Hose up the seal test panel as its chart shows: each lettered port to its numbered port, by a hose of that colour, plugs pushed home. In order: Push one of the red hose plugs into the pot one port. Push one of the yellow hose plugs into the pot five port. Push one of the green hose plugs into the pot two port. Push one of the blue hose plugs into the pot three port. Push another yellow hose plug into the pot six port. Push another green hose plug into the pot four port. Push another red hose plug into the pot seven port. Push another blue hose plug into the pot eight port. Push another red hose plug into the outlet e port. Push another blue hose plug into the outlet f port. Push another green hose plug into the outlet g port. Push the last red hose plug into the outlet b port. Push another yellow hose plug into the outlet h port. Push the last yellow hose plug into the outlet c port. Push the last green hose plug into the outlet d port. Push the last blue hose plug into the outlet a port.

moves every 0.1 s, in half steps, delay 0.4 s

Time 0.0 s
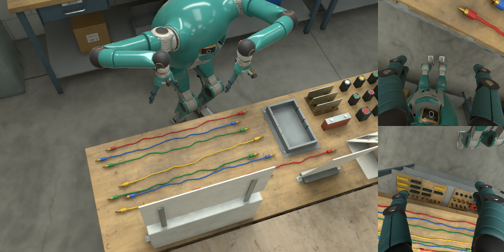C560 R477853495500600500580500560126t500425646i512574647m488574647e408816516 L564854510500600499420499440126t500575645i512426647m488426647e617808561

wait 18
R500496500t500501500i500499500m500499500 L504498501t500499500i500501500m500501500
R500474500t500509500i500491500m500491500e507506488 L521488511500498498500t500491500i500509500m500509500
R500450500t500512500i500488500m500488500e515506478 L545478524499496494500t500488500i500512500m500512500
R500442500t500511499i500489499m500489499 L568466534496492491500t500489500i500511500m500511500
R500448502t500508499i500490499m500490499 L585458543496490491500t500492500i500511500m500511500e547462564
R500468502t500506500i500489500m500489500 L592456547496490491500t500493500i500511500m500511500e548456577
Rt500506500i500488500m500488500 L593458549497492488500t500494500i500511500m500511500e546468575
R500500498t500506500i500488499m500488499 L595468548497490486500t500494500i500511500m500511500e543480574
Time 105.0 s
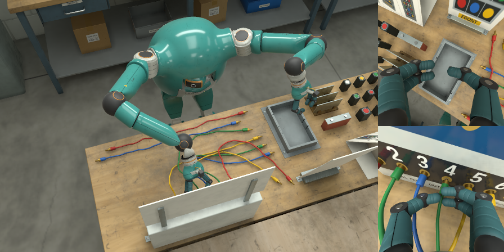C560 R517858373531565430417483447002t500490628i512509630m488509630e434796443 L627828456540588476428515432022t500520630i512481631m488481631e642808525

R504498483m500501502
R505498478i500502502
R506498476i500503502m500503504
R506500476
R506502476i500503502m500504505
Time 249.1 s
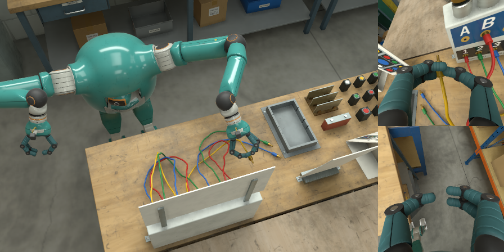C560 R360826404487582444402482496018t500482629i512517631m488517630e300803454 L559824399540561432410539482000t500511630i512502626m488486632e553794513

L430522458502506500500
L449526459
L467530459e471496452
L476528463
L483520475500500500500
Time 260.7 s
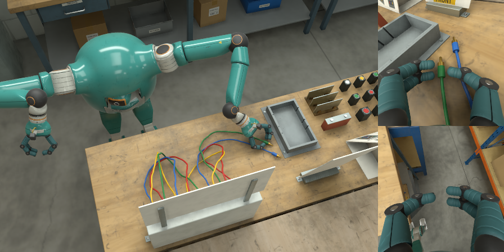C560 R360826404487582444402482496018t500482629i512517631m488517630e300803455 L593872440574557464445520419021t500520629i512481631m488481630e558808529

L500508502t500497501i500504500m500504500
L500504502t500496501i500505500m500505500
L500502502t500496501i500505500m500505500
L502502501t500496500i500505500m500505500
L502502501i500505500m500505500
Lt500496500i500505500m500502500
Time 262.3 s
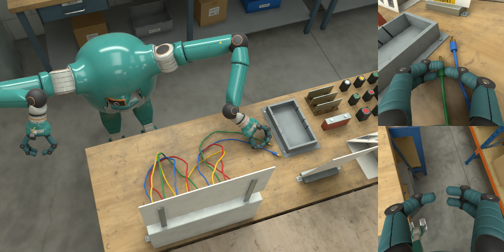C560 R360826404487582444402482496018t500482629i512517631m488517630e300803455 L593873440574557464445520419006t500515629i512497631m488487631e558808528

L502490500t500481486i500514490m500517490
L501470496
L500448492500504500500m500518489
L501428481500512500500t500482487m500519489
L503414470500518502500
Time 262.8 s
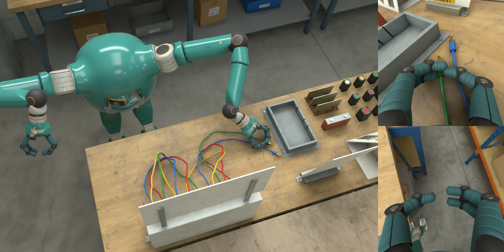C560 R360826404487582444402482496018t500482629i512517631m488517630e300803455 L592872440574557464445521419000t500512630i512504628m488486632e558808529

L505406462502522501500
L502402458502524501500
L495406454502526501500
L486410452502528501500
L475422449502532501500
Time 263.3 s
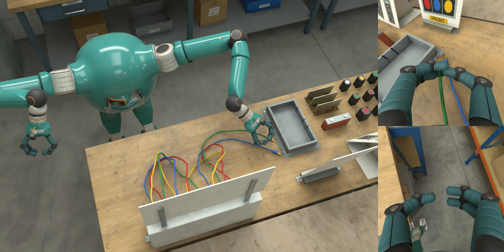C560 R360826404487582444402482496018t500482629i512517631m488517630e300803455 L593855435570558458437520425000t500511630i512505628m488486632e558807533

L464432447502534501500
L452446448504536501500
L439456445502536501500e493476471
L427472446502528501500
L417480449502520501500
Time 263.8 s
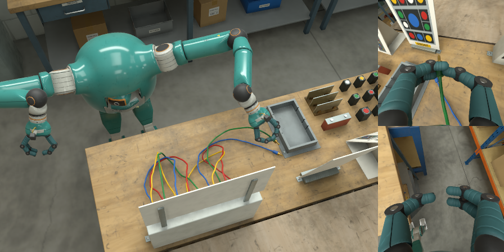C560 R360826404487582444402482496018t500482629i512517631m488517630e300803455 L589832422556560443420521444000t500511630i512505628m488486632e557804531

L410498453502516501500
L406504456500512500500
L402508456500512502500
L404508456502512501500e483476451
L404510456502512501500e479474448
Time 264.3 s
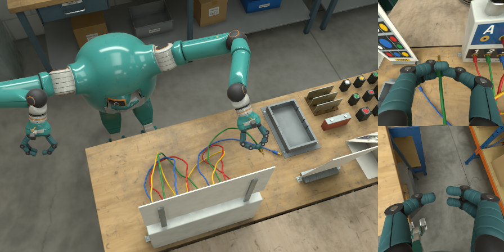C560 R360826404487582444402482496018t500482629i512517631m488517630e300803455 L570823408539563433408521467000t500511630i512505628m488486632e555798522

L404508456500512500500e476476446
L404508456500514502500
L406506456502514501500
L413512456502512501500
L423514457500510500500
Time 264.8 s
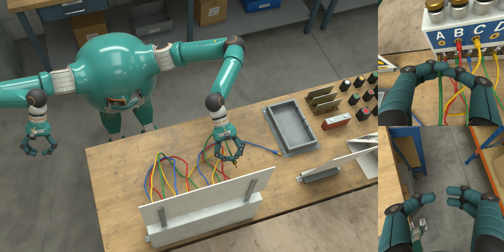C560 R360826404487582444402482496018t500482629i512517631m488517630e300803455 L544825396530564429405521478000t500511630i512505628m488486632e551793509

L444518458
L457524459e471496452
L472528462e473498457
L477522467
L489514480
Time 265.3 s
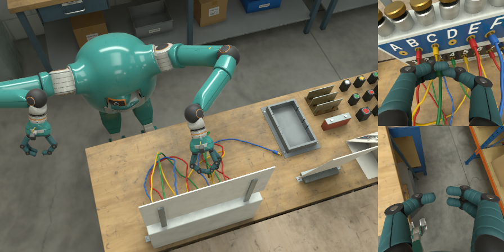C560 R360826404487582444402482496018t500482629i512517631m488517630e300803455 L521828384522565427403521488000t500511630i512505628m488486632e544789494

L496504493
hold
hold
hold
L503500489502492501500
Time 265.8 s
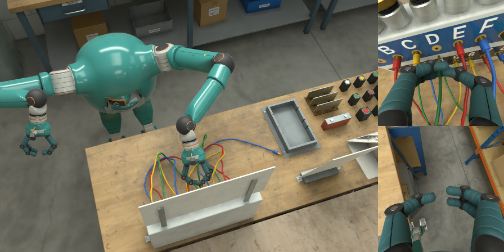C560 R360826404487582444402482496018t500482629i512517631m488517630e300803454 L515834376522565427403521488000t500511630i512505628m488486632e538789483

L505498480504486501500
L503498479504488501500
L504498483m500520488
L504500484502496500500
L504500484500498500500
hold
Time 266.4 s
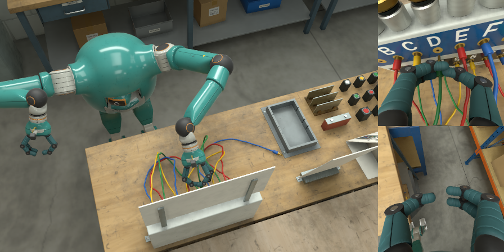C560 R360826404487582444402482496018t500482629i512517631m488517630e300803455 L515834374525566429403520484000t500511630i512505628m488486632e536789481

hold
hold
hold
L504500491
L505500486
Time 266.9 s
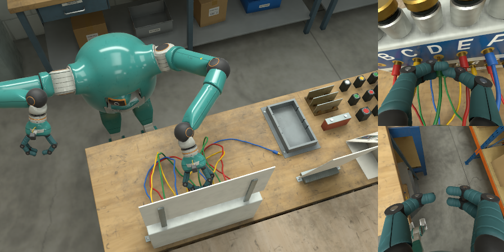C560 R360826405487582444402482496018t500482629i512517631m488517630e300803454 L516833370528567431404520481000t500511630i512505628m488486632e533790477

L507500486
L505502488
L505500488
hold
L503502489
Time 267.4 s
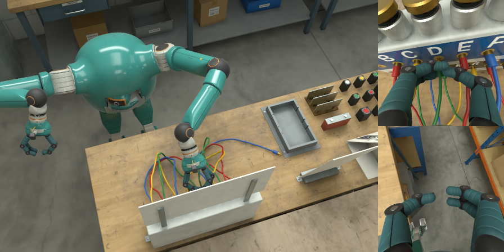C560 R360826405487582444402482496018t500482629i512517631m488517630e300803455 L517833369528567431404520481000t500510629i512505628m488486632e533790477

L503502489
hold
hold
Lt500490494i500508495m500513493
hold
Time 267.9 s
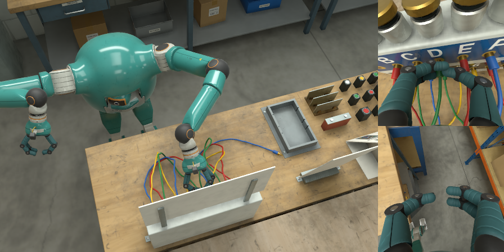C560 R360826405487582444402482496018t500482629i512517631m488517630e300803454 L517833368528567431404520481000t500510629i512505628m488485632e532790476

L489502499t500495497i500503498m500508497
L492500500t500506502i500490502m500499500
L492500500t500515504i500482503m500491502
L492500500t500516504m500489502
L496500501i500485503m500490502
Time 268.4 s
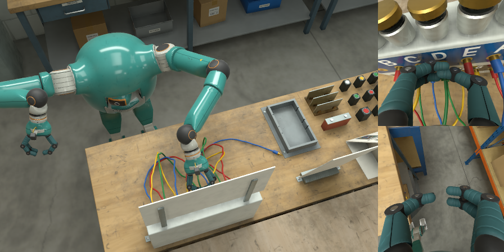C560 R361826405487582444402482496018t500482629i512517631m488517630e300803454 L519833368528567431404520481000t500501625i512505627m488494628e533790476

L500500502t500507502i500491501m500495501
L493494514t500505502m500499500
L487486532t500505502
L486470543t500502501
L488456544t500499500
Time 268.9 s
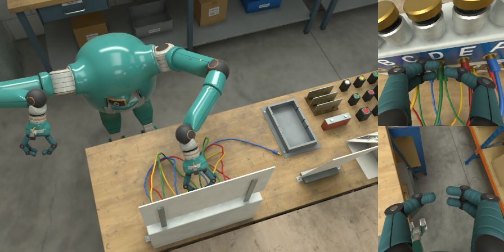C560 R360826404487582444402482496018t500482629i512517631m488517630e300803455 L518833368528567431404520481011t500515628i512489630m488484630e533790476

L492462533499510502500
L494480518497522505500e523496535
L499500502495524505500
L500514494495520505500
L504528484499512502500
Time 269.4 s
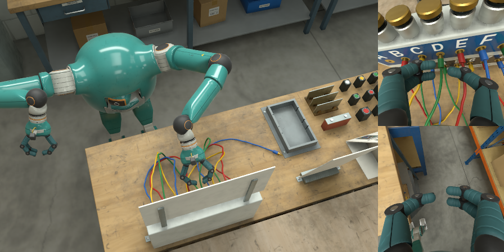C560 R360826404487582444402482496018t500482629i512517631m488517630e300803455 L515827376527566430404520481019t500520630i512483630m488482631e535787482

L507530480
L504524484500502500500
hold
hold
hold
